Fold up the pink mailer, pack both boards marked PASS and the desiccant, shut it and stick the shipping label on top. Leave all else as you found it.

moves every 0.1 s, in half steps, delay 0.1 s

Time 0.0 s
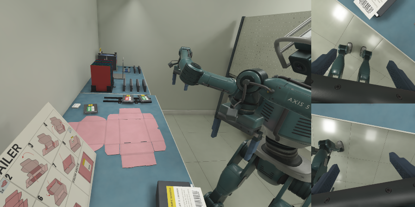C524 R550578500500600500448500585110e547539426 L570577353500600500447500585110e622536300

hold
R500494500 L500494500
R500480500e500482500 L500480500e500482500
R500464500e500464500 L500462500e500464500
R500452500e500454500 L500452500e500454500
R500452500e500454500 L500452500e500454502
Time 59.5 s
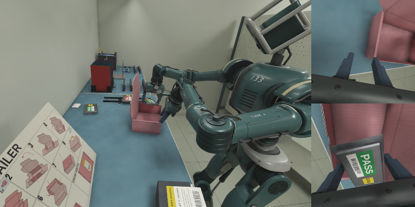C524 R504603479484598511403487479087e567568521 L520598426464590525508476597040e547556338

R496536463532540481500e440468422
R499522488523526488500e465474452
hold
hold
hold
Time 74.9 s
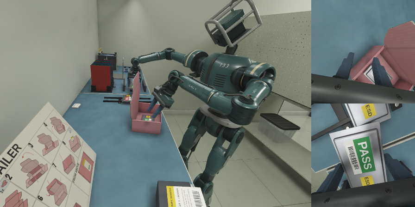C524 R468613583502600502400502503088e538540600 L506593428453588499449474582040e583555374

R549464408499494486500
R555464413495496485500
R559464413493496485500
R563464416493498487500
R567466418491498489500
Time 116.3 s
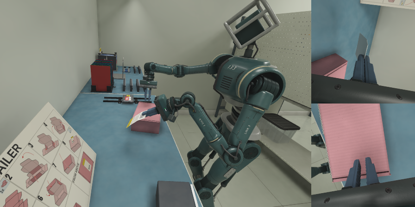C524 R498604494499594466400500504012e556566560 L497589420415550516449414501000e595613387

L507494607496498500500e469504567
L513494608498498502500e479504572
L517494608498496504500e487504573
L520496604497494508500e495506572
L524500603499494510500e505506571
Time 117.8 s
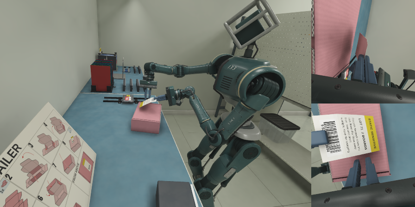C524 R498604494499594466400500504012e556566559 L510594478405531503469405501000e595617421

R504500504500506500500 L500518498500506500500
R506500505500510500500 L504536498500510500500
R505502494500508500500 L508544499500508500500
R500504478 L512544501
R495510447 L512544499e518506482
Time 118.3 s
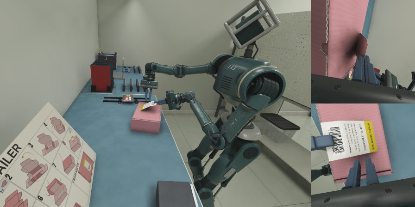C524 R499604494497594466400500509012e557567561 L511601478405531508470405503000e598618416

R494514421 L514542499e516506482
R496522421 L510528499
R496530443 L506516499
R499532472
R499526490 L500502500
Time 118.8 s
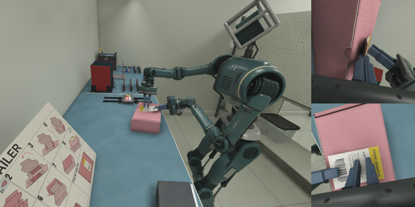C524 R498610478497594466400500509012e553569549 L513609478405531508470405503000e601619413

R500514500
hold
hold
hold
R500510500 L502490500500500500514
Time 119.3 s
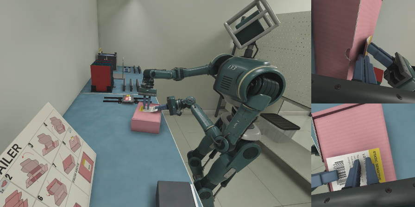C524 R498611477497594466400500508013e553570548 L513609478405531508469405503000e602619413

L506484501
R500508500 L532486497
L557488490e524506476
R504508502 L557484455e523504448
R510508501 L536478421500500500500e522500426
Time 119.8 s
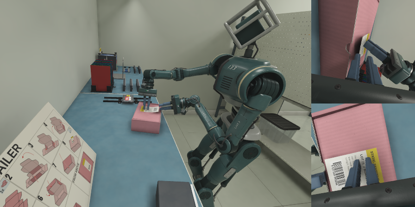C524 R498612477497594466400500508012e553570547 L521606476405531509469405503014e604620412

R520508500 L526474404e525496416
R526510501 L521472410e522492422
R520510500 L512482443e513492451
hold
hold
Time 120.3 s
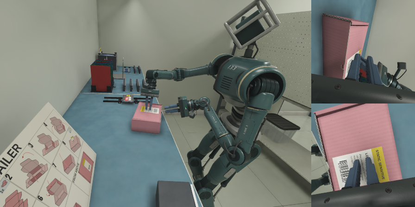C524 R501612477496594466400498509013e554571550 L526600457405531509469405503014e609619393

hold
hold
hold
R500500500500500500500 L500500500
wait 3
R500500500500500500540
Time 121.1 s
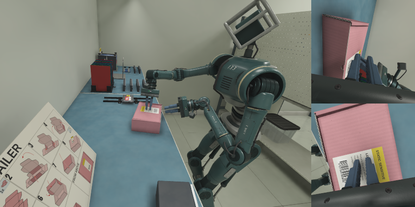C524 R501612477495594466400498509012e554571550 L526600457405531508469405503014e609619393

R500500500500500500540
R500500500500500500540
R498502500500500500540
R498502500500500500540
R500502502500500500540
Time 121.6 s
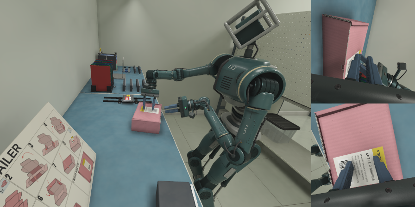C524 R501612477495594466400498509044e554571550 L526600457405531508469405503014e609619393

R500502502500500500540
R500502500500500500534
R498502500
hold
hold
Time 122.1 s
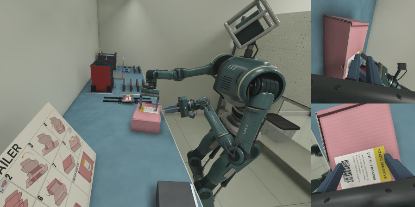C524 R501612477495594465400498509094e554571550 L526600457405531508469405503014e609619393

hold
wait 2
R507476509500500496500 L526482484
R514452522 L551464471
R524442543 L555462471
R530452559 L540472478e516498485
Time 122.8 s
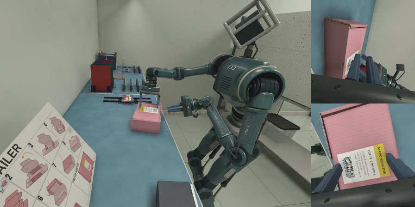C524 R502607479496594466400499509096e554569552 L531597454405531509469405503014e612619391

R531458569 L519486488e505498490
R533460568 Le500498496
R535458568 L500500500
R532460564
R520476542502500498500
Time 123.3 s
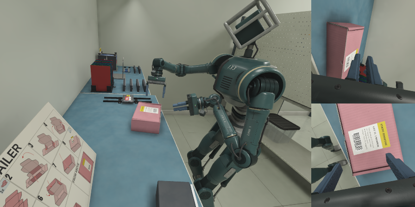C524 R510596494496594465400499509096e561565568 L536593451405531509469405503014e614618389

R507492515
hold
hold
hold
hold
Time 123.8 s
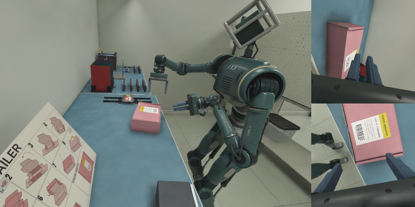C524 R514592501497594466400500509096e564564572 L537593451405531508469405503014e614618389

hold
hold
hold
hold
hold
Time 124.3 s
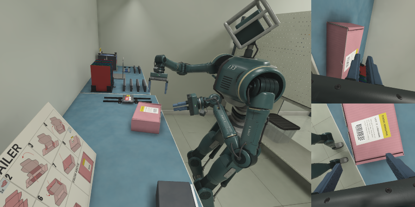C524 R514592501497594466400500509096e564564572 L537593451405531508469405503014e614618389

hold
hold
hold
hold
hold
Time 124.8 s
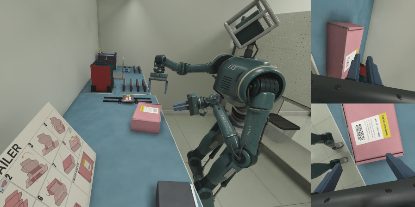C524 R514592501497594466400500509096e564564572 L537593451405531508469405503014e614618389

done
